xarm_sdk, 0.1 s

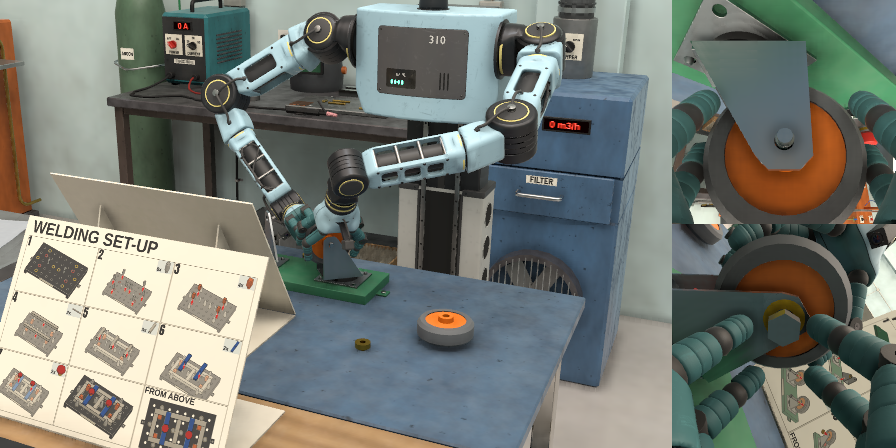R 360 -133 896, 76 65 4, 30 -40 87, 31, tips 18 -26 131, 19 21 131, -19 21 131, -19 -21 131. L 397 -81 898, -43 -36 -83, 64 -77 0, 75, tips 19 46 131, 19 -46 131, -19 -53 130, -19 55 130. Base. Camera 1848 592 1495, -86 -39 -33, -42 91 1
right.set_servo_cartesian([359.9, -132.6, 896.0, 87.6, -29.8, 131.7])
right.set_gripper_position(234)
right.move_thumb(18.5, -25.8, 131.3)
right.move_index(18.6, 21.1, 130.9)
right.move_middle(-18.6, 21.0, 130.8)
right.move_ring(-18.6, -20.7, 131.0)
left.set_servo_cartesian([397.0, -80.5, 898.4, -180.0, 34.4, 39.7])
left.set_gripper_position(571)
left.move_thumb(18.7, 45.7, 130.9)
left.move_index(18.6, -45.5, 130.9)
left.move_middle(-18.6, -53.4, 130.2)
left.move_ring(-18.6, 55.2, 129.5)
base.move(0.0, 0.0, 0.0)

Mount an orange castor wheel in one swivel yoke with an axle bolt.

right.set_servo_cartesian([351.6, -142.5, 901.2, 89.6, -29.8, 130.2])
right.set_gripper_position(206)
right.move_thumb(18.5, -21.8, 131.3)
right.move_index(18.6, 21.5, 131.0)
right.move_middle(-18.6, 20.5, 130.7)
right.move_ring(-18.6, -20.9, 130.9)
left.set_servo_cartesian([396.8, -80.5, 899.1, -180.0, 34.4, 39.7])
left.set_gripper_position(572)
left.move_thumb(18.7, 45.9, 130.9)
left.move_index(18.6, -45.8, 130.9)
left.move_middle(-18.6, -4.1, 123.1)
left.move_ring(-18.6, 4.2, 122.6)
